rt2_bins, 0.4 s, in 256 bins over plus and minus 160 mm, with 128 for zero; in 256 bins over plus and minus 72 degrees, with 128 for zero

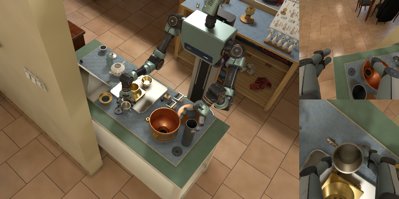R 618 -229 84, 21 11 -97, 63 -78 4, 60, tips 0 -42 146, 12 35 146, -12 35 146. L 663 281 436, 69 -18 -70, -26 -97 0, 89, tips 0 54 146, 12 -52 147, -12 -52 147. Base. Camera 1421 590 1664, -48 -37 -80, -64 77 4

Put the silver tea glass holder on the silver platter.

0 103 67 146 123 131 173 163 128 128 128 128 128 128 128 128 128 128 128 128 128 128 128 75 128 128 128 128 128 128 128 128 128 128 128 128
